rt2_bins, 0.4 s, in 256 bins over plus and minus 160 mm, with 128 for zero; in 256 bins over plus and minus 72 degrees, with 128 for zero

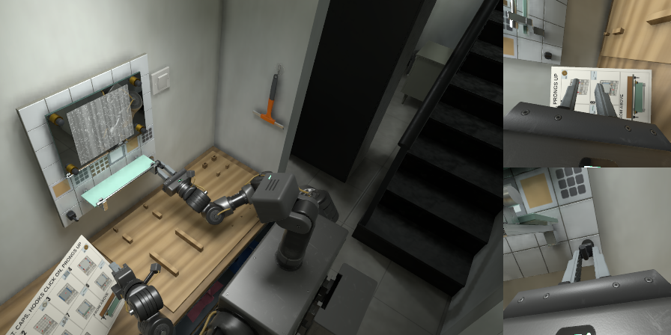R 700 -233 260, 97 -5 23, -5 -100 1, 21. L 515 166 225, 87 -24 -42, -43 4 -90, 30. Base. Camera -57 506 1315, 31 -64 -70, -84 -54 12

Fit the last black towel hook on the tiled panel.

0 138 128 129 128 128 128 228 128 128 128 128 128 128 185 128 128 128
